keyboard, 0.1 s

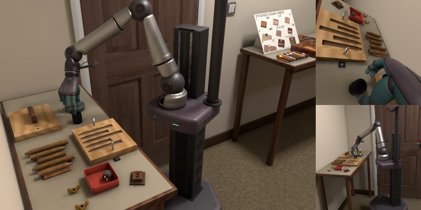R -368 600 1120, 0 100 0, -7 0 -100, 55, tips 15 12 125, 23 81 125, 6 82 125, -10 40 66, -21 39 60. Base. Camera 674, 0 47 88, 100 1 0

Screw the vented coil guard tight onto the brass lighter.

> f7 x1
